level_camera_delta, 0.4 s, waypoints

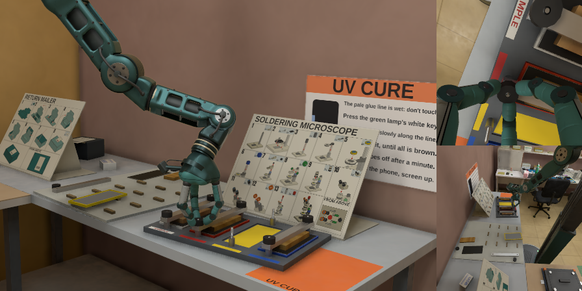R -37 407 1250, 0 100 0, 69 0 72, 21, tips 0 -21 152, 15 9 150, -16 9 151. Base. Camera 467, 0 18 98, 100 -2 0

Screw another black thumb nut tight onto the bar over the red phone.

R499499500500545500486t500521489i477486484m523486484 B500500501
